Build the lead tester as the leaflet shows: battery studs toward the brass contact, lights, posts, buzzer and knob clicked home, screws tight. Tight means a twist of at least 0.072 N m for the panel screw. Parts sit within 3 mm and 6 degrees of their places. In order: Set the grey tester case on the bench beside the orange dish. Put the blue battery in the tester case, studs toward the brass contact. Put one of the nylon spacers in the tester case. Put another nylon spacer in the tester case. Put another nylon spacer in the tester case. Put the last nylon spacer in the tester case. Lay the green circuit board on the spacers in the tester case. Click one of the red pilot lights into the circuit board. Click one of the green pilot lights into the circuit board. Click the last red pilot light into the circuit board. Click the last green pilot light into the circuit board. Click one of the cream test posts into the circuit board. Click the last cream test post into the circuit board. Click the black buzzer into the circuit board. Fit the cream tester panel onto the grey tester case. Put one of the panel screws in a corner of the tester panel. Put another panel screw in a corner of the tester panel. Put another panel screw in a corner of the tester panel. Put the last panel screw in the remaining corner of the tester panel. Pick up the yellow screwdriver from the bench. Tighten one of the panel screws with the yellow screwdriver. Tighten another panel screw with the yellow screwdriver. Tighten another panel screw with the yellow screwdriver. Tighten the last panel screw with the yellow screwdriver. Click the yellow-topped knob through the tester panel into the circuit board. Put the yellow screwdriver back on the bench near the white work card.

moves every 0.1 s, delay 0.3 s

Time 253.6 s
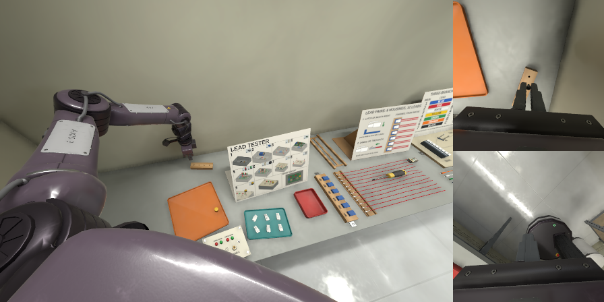C551 R612654209500600501454501411000e596536153 L451668373500600500475500597008e417556321 E520550

B498460563
B498457569
B498454573
B498453575
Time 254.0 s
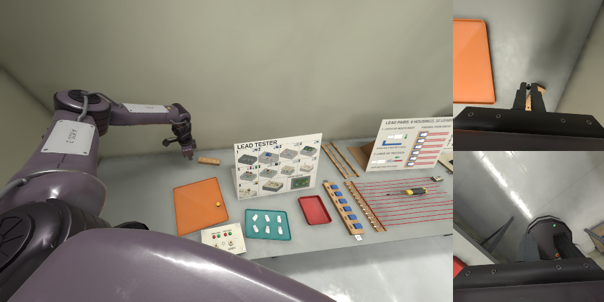C551 R612655209500600501454501411000e595536154 L451667373500600500475500597008e417556321 E520550

B498452576
B498453575
B498455572
B498458567
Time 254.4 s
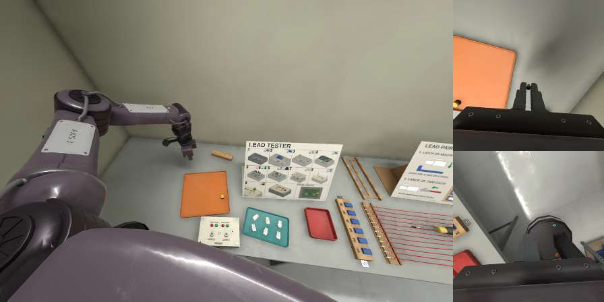C551 R611655209500600501454501411000e595537154 L451667373500600500475500597008e417556322 E520550

B499461561
B499466554
B498472545
B498478535
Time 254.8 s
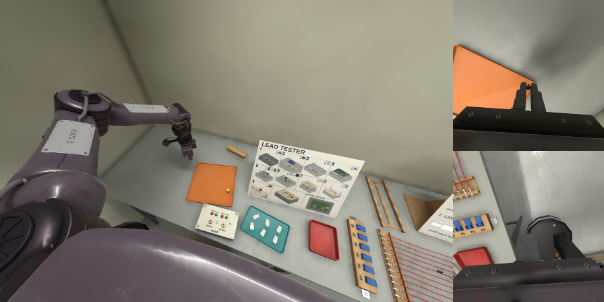C551 R611655209500600501454501411000e595537155 L451667373500600500475500597008e416556322 E520550

B499485525
B499492514
hold
hold
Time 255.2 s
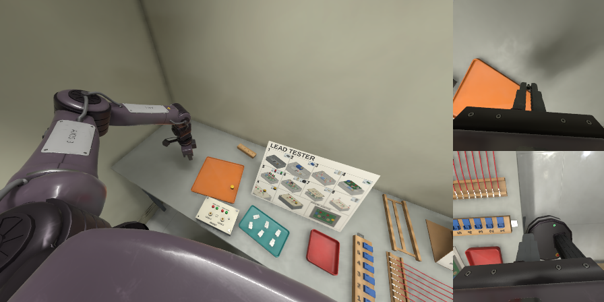C551 R611655209500600501454501411000e594537154 L450667373500600500475500597008e415556322 E520550

hold
hold
hold
L501499494
